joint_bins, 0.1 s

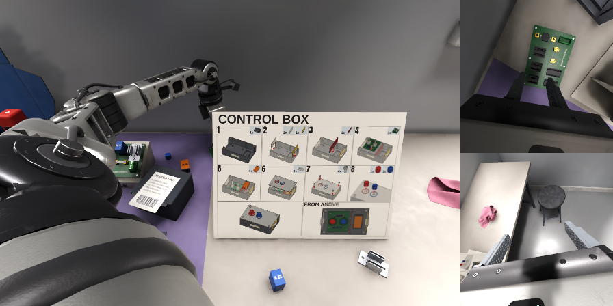R joints 16 104 25 122 -90 92 54, 377 -403 1241, 62 -25 -74, -37 -93 0, 110. L joints 44 69 -38 71 -101 82 -28, 468 522 907, 19 -8 -98, -39 -92 0, 42. Torso joints 426. Base. Head 48 40. Camera 97 63 1309, 51 57 -64, 75 -67 0

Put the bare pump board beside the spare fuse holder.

128 128 128 128 128 128 128 255 128 125 127 125 126 126 127 97 128 128 128 128 128 128
